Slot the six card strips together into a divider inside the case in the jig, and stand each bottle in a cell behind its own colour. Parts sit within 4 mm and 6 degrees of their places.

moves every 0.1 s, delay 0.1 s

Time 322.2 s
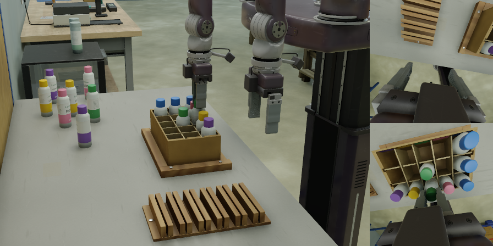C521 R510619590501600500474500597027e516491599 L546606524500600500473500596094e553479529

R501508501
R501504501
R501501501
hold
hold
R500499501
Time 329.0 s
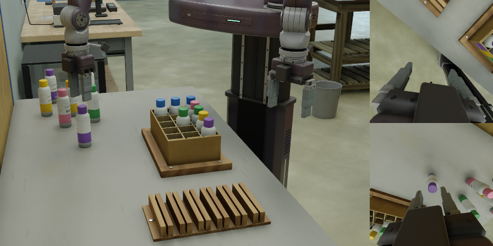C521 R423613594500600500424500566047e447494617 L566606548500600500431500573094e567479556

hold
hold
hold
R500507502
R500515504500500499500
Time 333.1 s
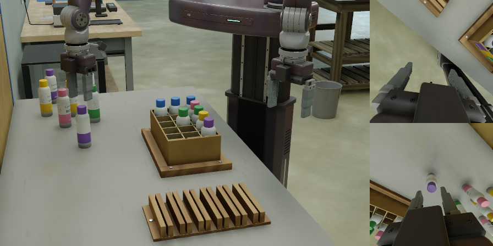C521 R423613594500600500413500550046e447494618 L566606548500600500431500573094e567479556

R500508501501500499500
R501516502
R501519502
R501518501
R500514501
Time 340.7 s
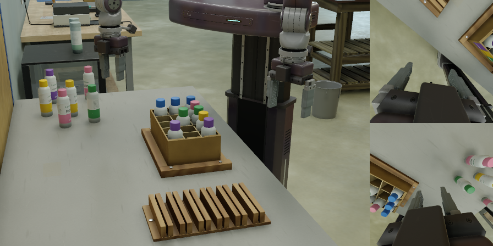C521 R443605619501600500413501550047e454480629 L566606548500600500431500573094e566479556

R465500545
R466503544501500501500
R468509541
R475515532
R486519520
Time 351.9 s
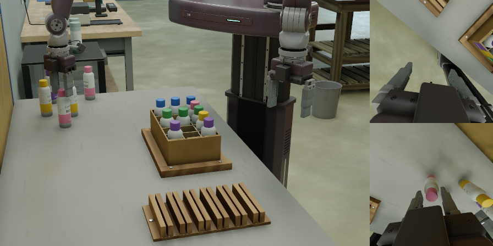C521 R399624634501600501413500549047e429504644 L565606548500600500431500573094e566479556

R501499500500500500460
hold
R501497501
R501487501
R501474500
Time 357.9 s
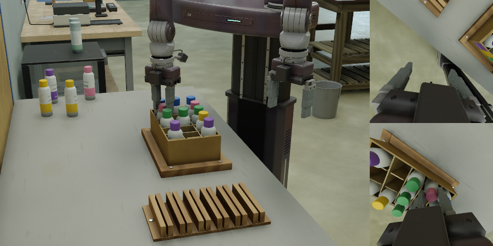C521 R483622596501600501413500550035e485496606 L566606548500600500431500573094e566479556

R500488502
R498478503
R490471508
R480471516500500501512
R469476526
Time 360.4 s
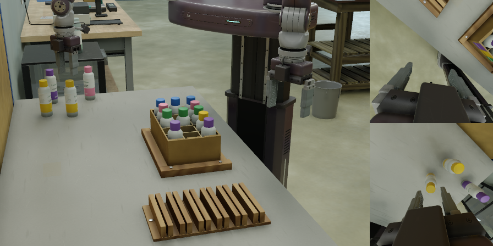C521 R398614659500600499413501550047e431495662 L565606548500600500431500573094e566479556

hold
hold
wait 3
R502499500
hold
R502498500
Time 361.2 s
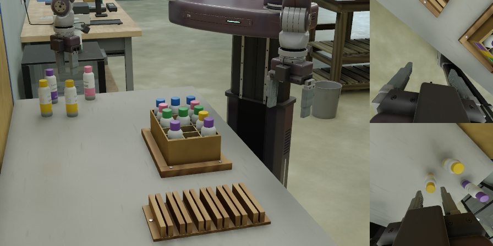C521 R398614659500600500413500549047e431495662 L565606548500600500431500573094e566479556

hold
hold
R502508501
R503516501
R502519500
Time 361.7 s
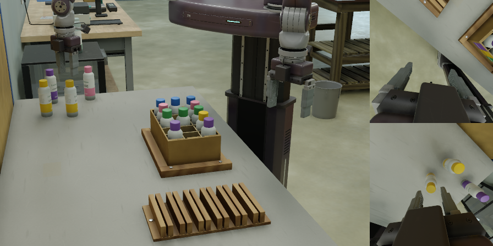C521 R399615659500600500413500549047e431496662 L565606548500600500431500573094e566479556

R501518500500500500500
R501514501
R501508501
hold
R501500500
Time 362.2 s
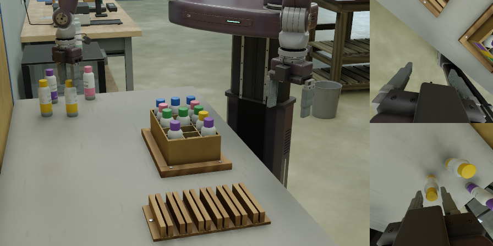C521 R399624659501600500413501549047e428503662 L565606548500600500431500573094e566479556

hold
R501499500500500500460
R501499501500500500460
R501499501500500500462
hold
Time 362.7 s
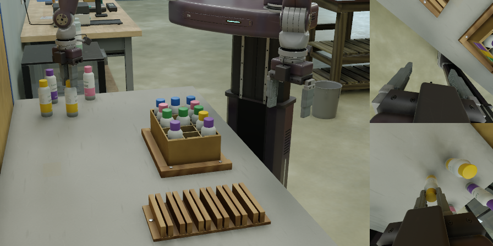C521 R399624659501600500413501549027e428503661 L565606548500600500431500573094e566479556

R501493500
R501482500
R503469499500499501500
R507457496500498500500
R513451491500496500500
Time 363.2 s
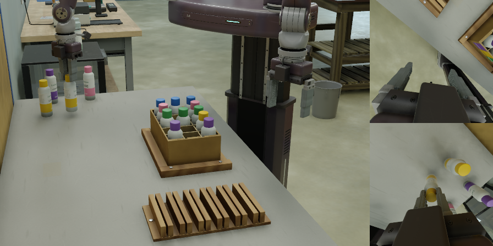C521 R399617659500600500413500549027e431497661 L565606548500600500431500573094e566479556

R518453486500494500500
R524458481500493500500
R529463477500492499500
R534468473499492499500
R537473470499492499500
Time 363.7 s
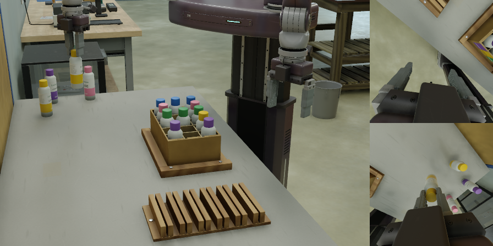C521 R409593650499600500408499539027e444476657 L565606548500600500431500573094e566479556

R539478469500491499500
R540482468500491499500
R541486467499491499500
R542489466499492499500
R542491466499492499500
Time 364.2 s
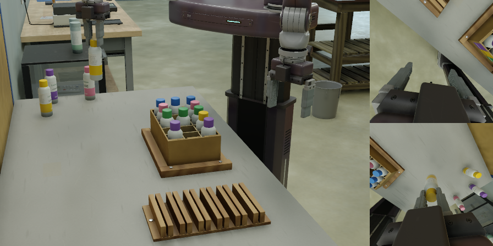C521 R428583635499600501403499526027e461464649 L566606548500600500431500573094e566479556

R542493466499491499500
R543495466499491499500
R543496466499492499500
R543497466500492499500
R543498466500491499500
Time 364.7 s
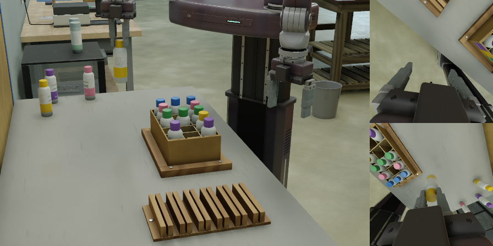C521 R452579615499600500400499509027e475460641 L566606548500600500431500573094e566479556

R542499466499491498500
R542499466499492498500
R542499466499492499500
R543500467499491499500
R543500467499491499500
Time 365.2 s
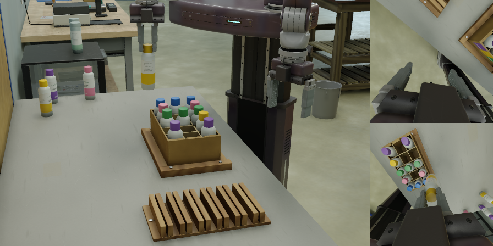C521 R475579596499600501400499493027e486462631 L566606548500600500431500573094e566479556

R542499466499492499500
R540503468499492499500
R537510471500492499500
R529519477500494499500
R517530487499496499500
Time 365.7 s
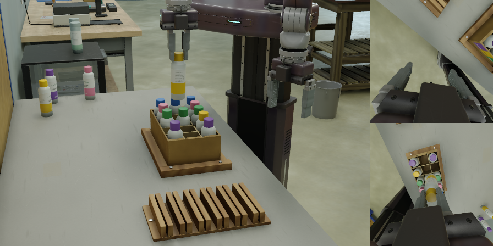C521 R497581579499600501402499478027e497467620 L566606548500600500431500573094e566479556

R508533495499497499500
R503529500
R500518501
R500508502
hold
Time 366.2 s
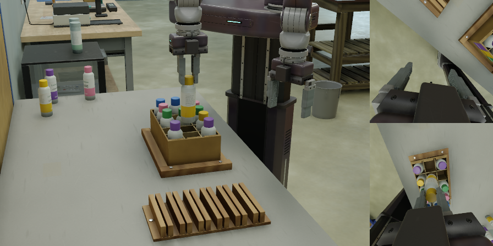C521 R501595575500600501403500474027e499478610 L566606548500600500431500573094e566479556

hold
hold
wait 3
R499499502
hold
R499498502
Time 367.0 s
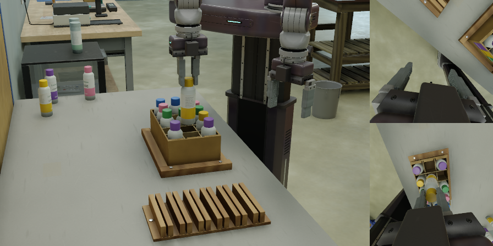C521 R501596575500600500403500474027e499478610 L566606548500600500431500573094e566479556

hold
hold
R498507503
R497514504500500499500
R498515503
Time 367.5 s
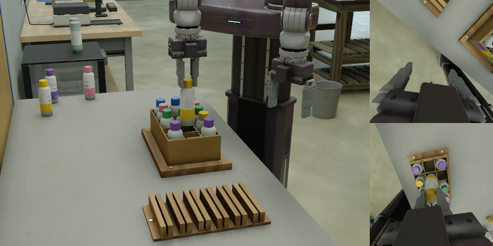C521 R501599575501600500403501474027e499479609 L566606548500600500431500573094e566479556

R499515503
R500521502
R500528502
R500533501
R500533501
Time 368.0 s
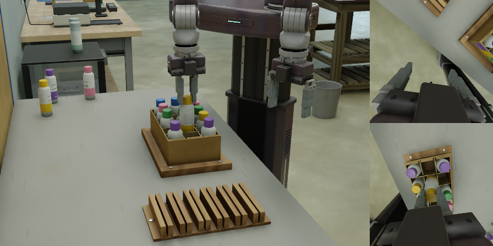C521 R500611576501600501403501474027e499488604 L566606548500600500431500573094e566479556

R500526502
R499516502
R500508501
R500504502
R500501501
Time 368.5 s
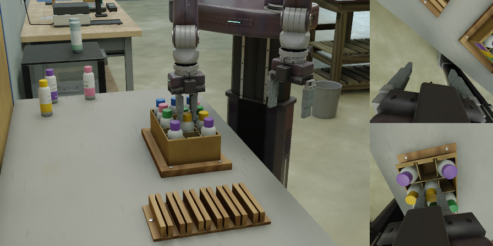C521 R500622576501600500403501474027e499499599 L566606548500600500431500573094e566479556

R500500501
hold
hold
R500500501499500500510
R500500501499500500508
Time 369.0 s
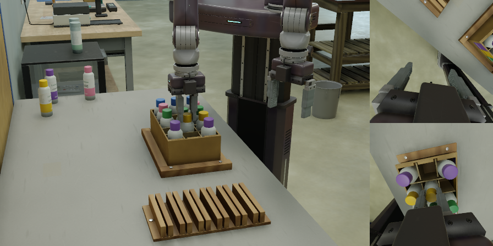C521 R500623576501600501403501474028e499500599 L566606548500600500431500573094e566479556

hold
hold
R499493502
R499482502
R495473505
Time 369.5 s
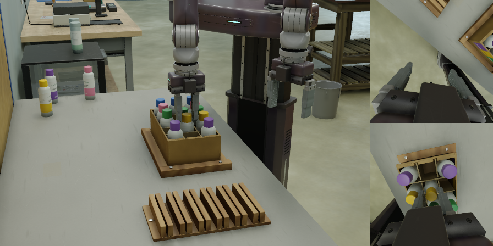C521 R500621576501600500403501474035e499499600 L566606548500600500431500573094e566479556

R487469510
R476472518500500500512
R464479526500500501500
R457486531
R454492533
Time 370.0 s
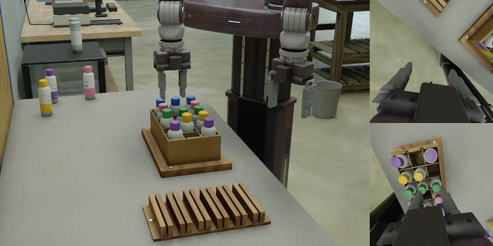C521 R490608582501600499404501474047e492485607 L566606548500600500431500573094e566479556

R453496533
R453498534
R453500534
R453500534
R454500535
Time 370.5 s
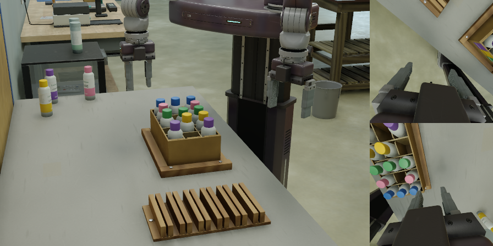C521 R465606599501600499404501474047e473481617 L566606548500600500431500573094e566479556

R454501535501500502500
R453501535
R453500534
R454500534
R454500534
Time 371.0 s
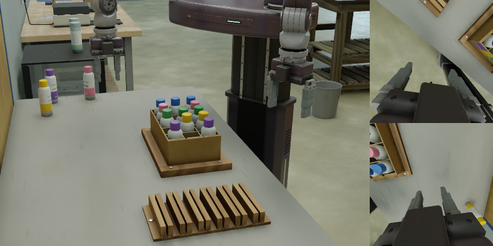C521 R438606617501600499404501473047e455482630 L566606548500600500431500573094e566479556

R454500534
R454500535
R454500534
R454500534
R454500534
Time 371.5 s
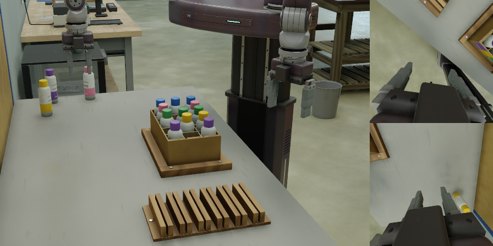C521 R413606635501600498404501473047e442485645 L566606548500600500431500573094e566479556

R454500533
R455500533501500501500
R455500533
R456503532
R459509530
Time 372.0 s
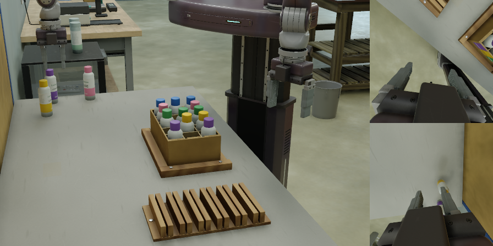C521 R387606652501600499404501473047e431493657 L565606548500600500431500573094e566479556

R468515524
R481519514
R492515506
R499507502
R501501501
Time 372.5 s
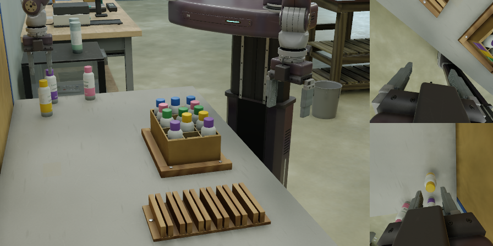C521 R375614660501600499404501473047e423507663 L565606548500600500431500573094e566479556

hold
hold
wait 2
R502499500
R503499499
R502498499
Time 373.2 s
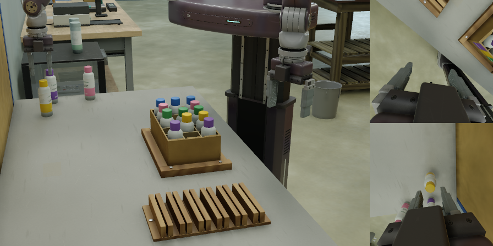C521 R375614660500600499404500473047e423507663 L565606548500600500431500573094e566479556

hold
hold
hold
R502507500501500500500
R503514499
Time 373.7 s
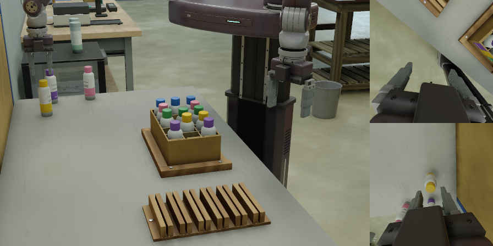C521 R375615660500600499404500473047e423507663 L565606548500600500431500573094e566479556

R503517499501500500500
R502516500
R501512500
R501507501
R502503501
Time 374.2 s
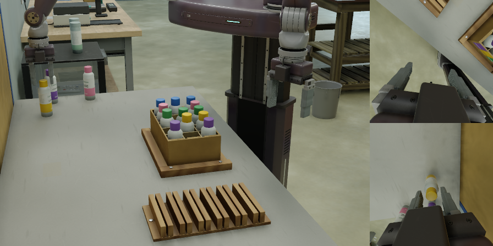C521 R376623659501600501404501473047e422514662 L565606548500600500431500573094e566479556

hold
hold
R501499500500500500460
R501499500500500500460
R501499500500500500460
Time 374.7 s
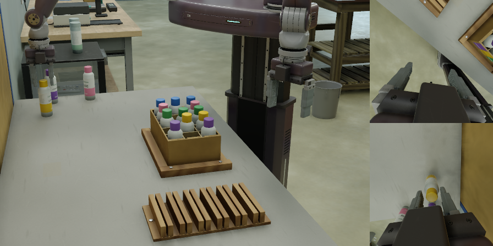C521 R376624659501600501404501473029e422515662 L565606548500600500431500573094e566479556

R501499500500500500490
R501497500500500500490
R501487500500500500490
R502474499
R507461496
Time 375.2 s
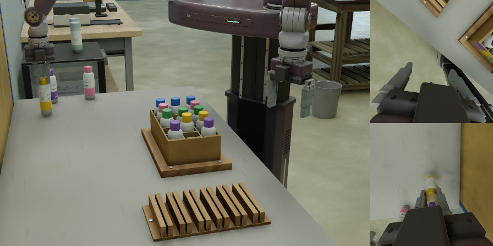C521 R376620659501600501404501473025e422513662 L565606548500600500431500573094e566479556

R513453492
R520452485500500501500
R527456480
R533463475
R537469471
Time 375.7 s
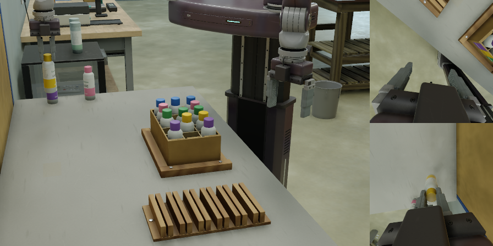C521 R385597652499600501404499473025e431490658 L565606548500600500431500573094e566479556

R540475469499500499500
R543480467
R544484467
R544486467
R545489466
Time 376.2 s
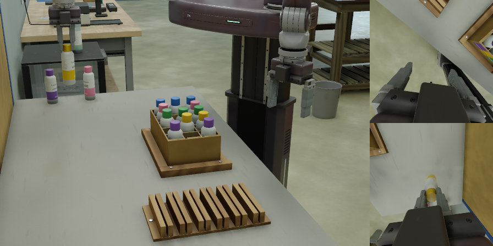C521 R408586635499600501404499473025e446474650 L565606548500600500431500573094e566479556

R545491465
R545494465
R545495466
R546496466
R546497466
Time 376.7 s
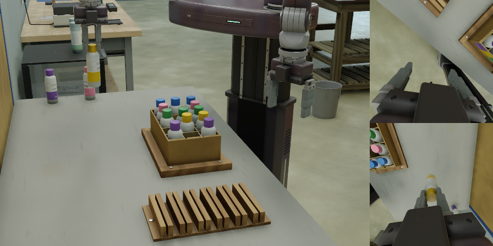C521 R432583616499600501404499473025e461467640 L565606548500600500431500573094e566479556

R545498466
R545499465
R545500465499500498500
R545499466
R545499466
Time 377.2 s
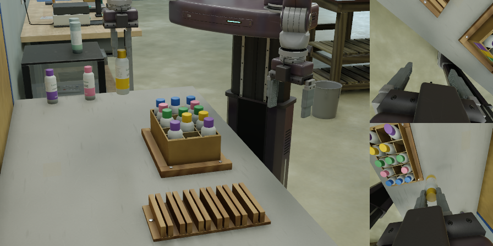C521 R456582598500600502404500473025e474466630 L566606548500600500431500573094e566479556

R545499465
R546499466
R544499466
R539500470
R534504475
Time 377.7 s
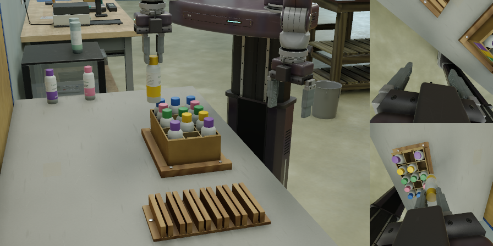C521 R480582579499600501404500473025e487468620 L566606548500600500431500573094e566479556

R525516482
R516528488
R508530495
R503525499
R501514501
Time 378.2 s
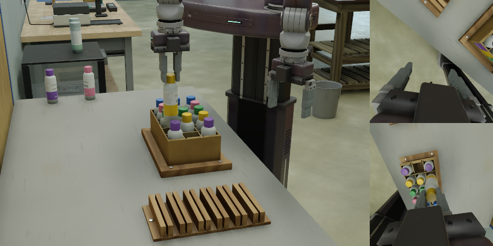C521 R490594572500600501404500473025e492477610 L566606548500600500431500573094e566479556

R500504502499500500500
hold
hold
R500499501
hold
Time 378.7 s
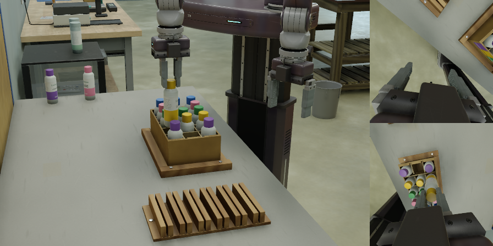C521 R490597572500600500404500473025e492480609 L566606548500600500431500573094e566479556

hold
hold
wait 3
R499499503
hold
hold
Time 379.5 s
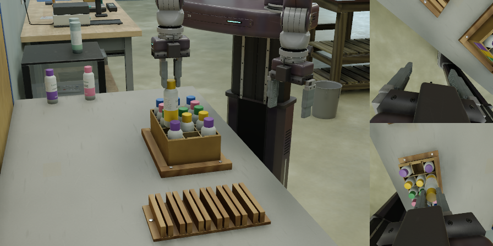C521 R490597572500600500404500473025e492480609 L566606548500600500431500573094e566479556

hold
R499505503500500499500
R498512504501500499500
R499515503
R499515502
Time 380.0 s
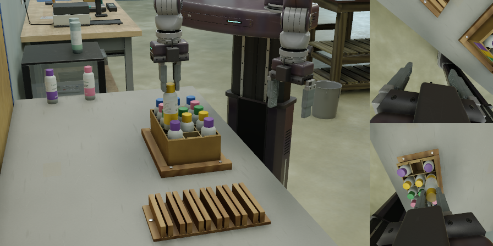C521 R489600572501600501404501474025e492482607 L566606548500600500431500573094e566479556

R500521502
R500529502
R500533501
R500532501
R500524502
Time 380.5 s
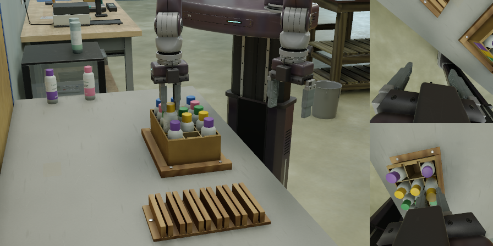C521 R489616573501600502404501474025e491493602 L566606548500600500431500573094e566479556

R500515502
R500508502
R500504502
R500501501
hold
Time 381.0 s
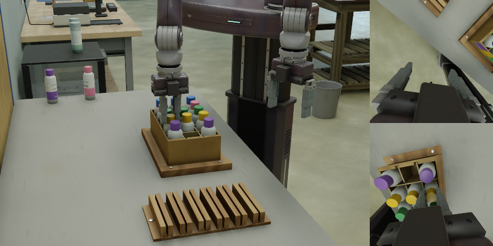C521 R489622573501600502404501474025e491501599 L566606548500600500431500573094e566479556

hold
R499500501500500499510
R499500501499500499509
hold
hold
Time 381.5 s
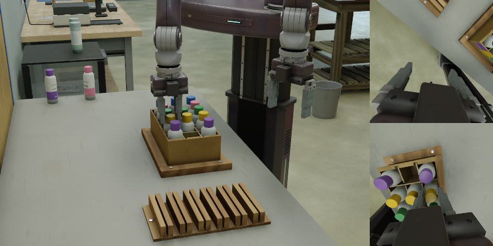C521 R489623572501600501404502474034e490501599 L566606548500600500431500573094e566479556

R501493502
R501482502
R498473505
R493467511
R487469522500500501512
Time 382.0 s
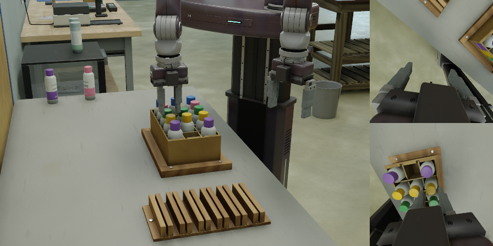C521 R488614574501600501404501473034e490495601 L566606548500600500431500573094e566479556

R480478534
R474487542499501500500
R472495546
R471499548
R471500548501500501500
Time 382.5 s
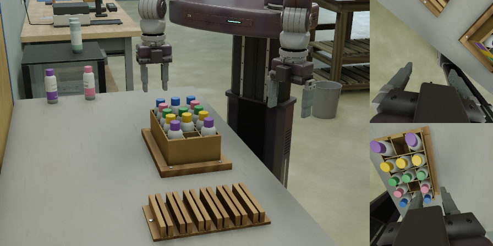C521 R476606593501600499403501474046e482482613 L566606548500600500431500573094e566479556

R471501549
R472501549
R472500549
R471501550
R471501550
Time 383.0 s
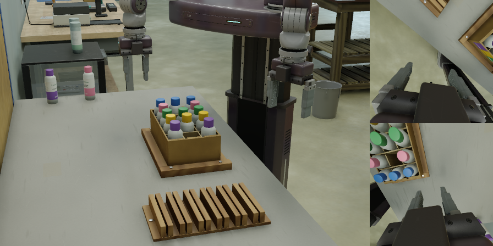C521 R460606618501600499403501474046e470480628 L566606548500600500431500573094e566479556

R472501550501500501500
R472501551
R471502550
R472502550
R473501550
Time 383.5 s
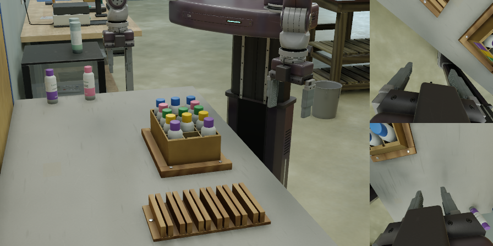C521 R444606643501600498404501474046e460480648 L566606548500600500431500573094e566479556

R473501551
R472501550502500501500
R472500549
R472500549
R472500549
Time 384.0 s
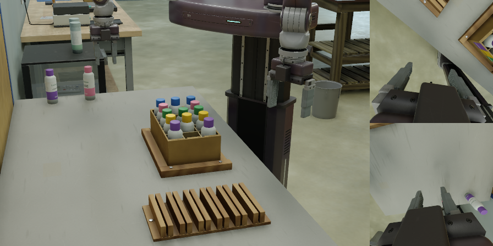C521 R429606668501600498404500474046e451482667 L566606548500600500431500573094e566479556

R473500549
R473500548
R472500548
R473503547
R476509543
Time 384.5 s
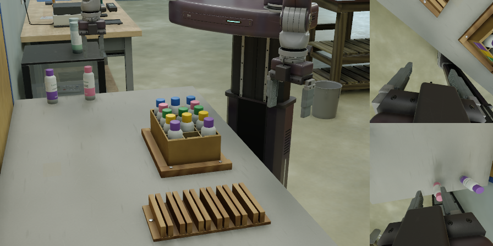C521 R413607693501600498404500474046e446487682 L566606548500600500431500573094e566479556

R481515533
R489519520
R495515509
R499507503
hold
